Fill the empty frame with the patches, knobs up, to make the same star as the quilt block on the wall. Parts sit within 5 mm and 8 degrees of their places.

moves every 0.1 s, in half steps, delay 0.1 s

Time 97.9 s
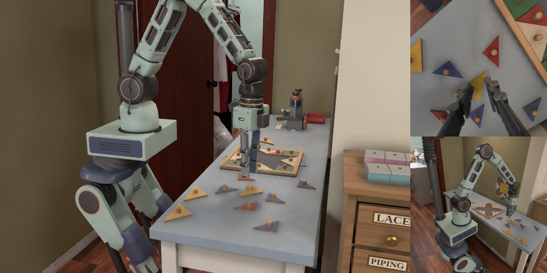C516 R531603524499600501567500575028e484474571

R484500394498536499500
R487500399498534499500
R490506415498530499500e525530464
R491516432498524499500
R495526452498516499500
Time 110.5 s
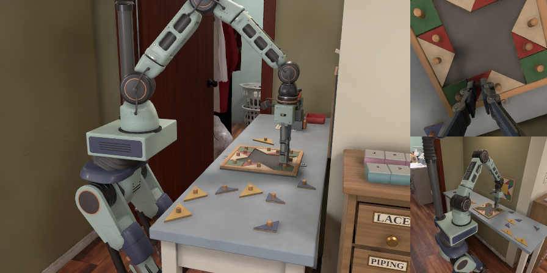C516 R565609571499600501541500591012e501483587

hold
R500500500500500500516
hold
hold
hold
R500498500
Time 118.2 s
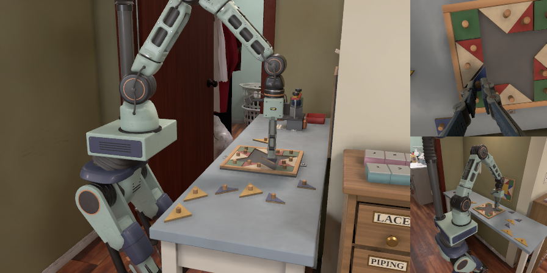C516 R553604566499600500518500598012e490476584

hold
hold
hold
R500506500
R501510498
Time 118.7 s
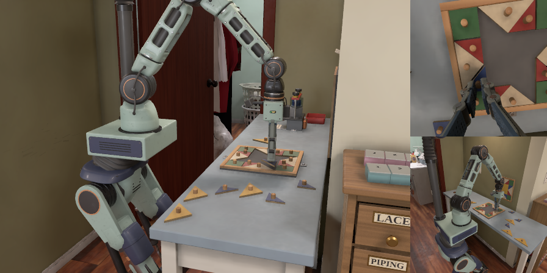C516 R553606566500600501518499598012e491476584

R501516498
R500516500
R500512500
R499508497
hold
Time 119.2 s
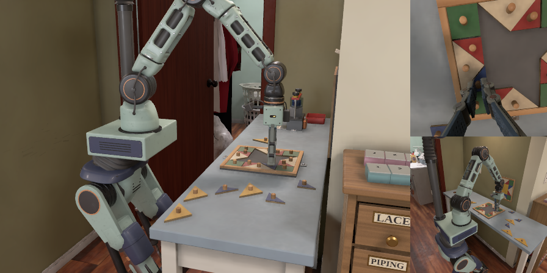C516 R553609566499600501518499598012e493478583

hold
hold
R500500500499500502516
hold
R500500500500500500500
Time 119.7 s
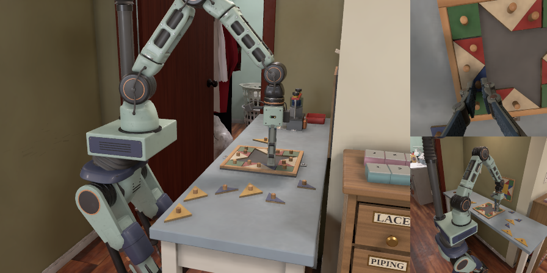C516 R553609565499600500518500598018e494478583

R500500500
R500492500
R500478500
R498470493500502500500
R497470478500508500500
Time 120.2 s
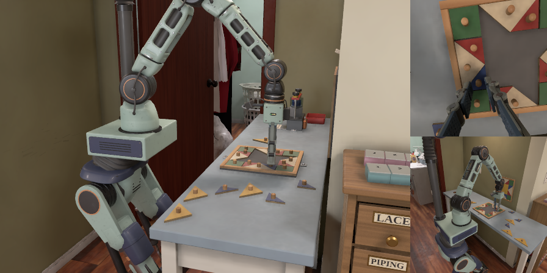C516 R553606565499600501518500598028e492477583

R495478458500514500500
R491490438500520500500
R488500420500524500500
R486502407500528500500
R486500403500530500500
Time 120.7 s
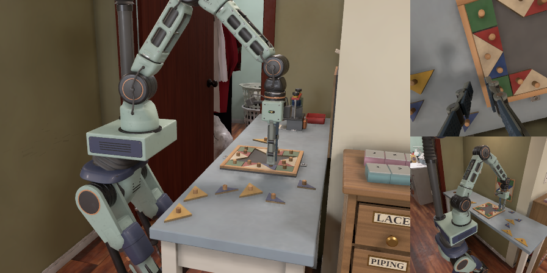C516 R551603550499600501534500594028e490476579

R484500400500532500500
R486500403500532500500
R486500403498530499500
R485500405498528499500
R486500409500528500500
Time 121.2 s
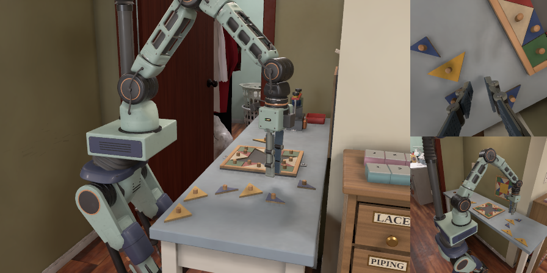C516 R548603523499600501560500580028e493480569

R488504420498526499500
R491516438498520499500
R495524458498514499500
R496528473500508500500
R498528487
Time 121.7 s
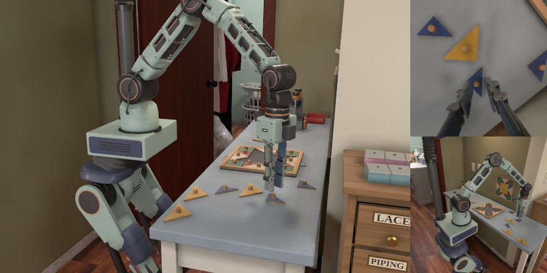C516 R546607506500600501574500567028e497486560

R499524496498502499500
R502516501
hold
R500502500
hold
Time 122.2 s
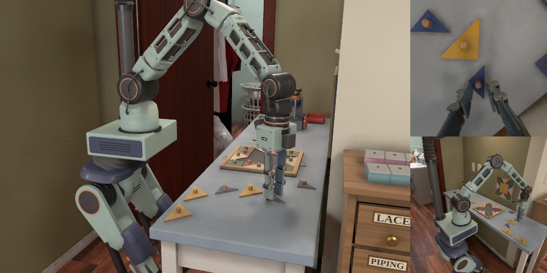C516 R546611505500600501575500566028e499489558

hold
R500500500500500500472
hold
hold
hold
hold
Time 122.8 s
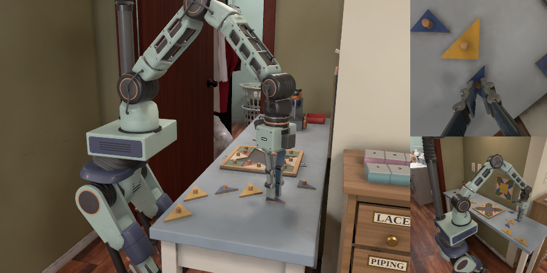C516 R546611505500600501575500566012e499489558

hold
R500492500
R500480500
R500468506500496500500
R498460514500492500500
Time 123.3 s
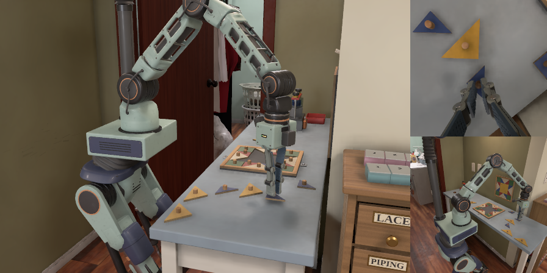C516 R546608505500600501575500566012e498488558

R494464525499486502500
R492470537499478502500
R492482550502472501500
R491492558502466501500
R490498564502464501500
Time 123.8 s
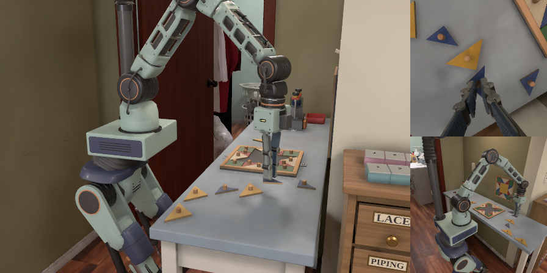C516 R544601515499600500561500580012e492481564

R489500566502462501500
R490500564500462500500
R489500566500462500500
R487500565502462501500
R489500566502462501500
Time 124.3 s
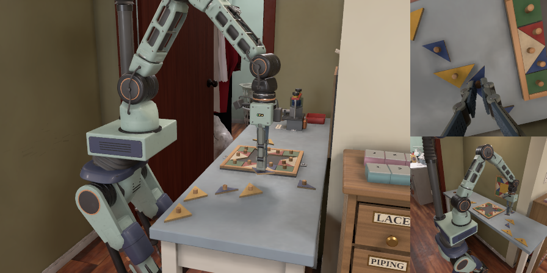C516 R540600533500600500529500596012e486475571

R490500564502464501500
R489500566500464500500
R489502566500462500500
R489500566502462501500
R490500564502462501500
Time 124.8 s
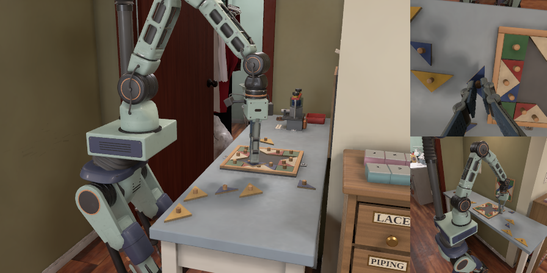C516 R537601550500600500493500600012e479471577

R489500566502462501500
R489500566500464500500
R489500566500464500500
R489500566502462501500
R487500565502462501500
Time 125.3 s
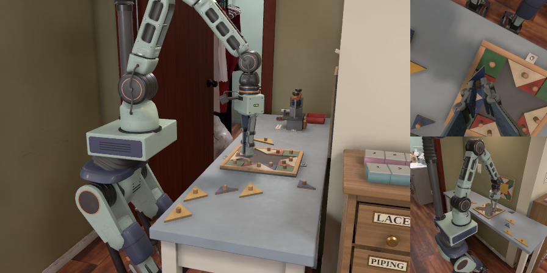C516 R533600568499600500459500591012e474468582

R488500561500464500500
R491500552500470500500
R493506540502478501500
R497512528502486501500
R499518516502492501500
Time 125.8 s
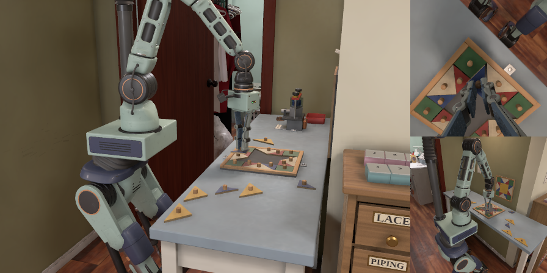C516 R530601582499600500435499576012e471467585

R498522506500496500500
R498518499
hold
hold
hold
R502506501
